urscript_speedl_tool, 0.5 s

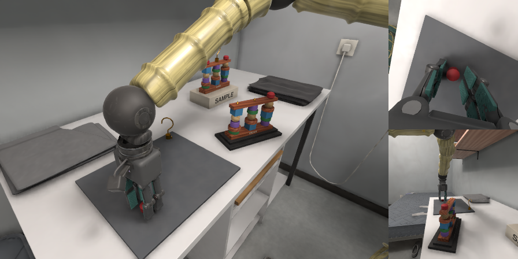R -108 392 325, 0 100 -1, -82 1 57, 40. Camera 1204, 1 52 86, 100 -1 0

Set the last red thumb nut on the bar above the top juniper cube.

speedl(in_tool([0.001, -0.001, 0.000, 0.00, 0.00, 0.00]), a=5)
rq_move(228)
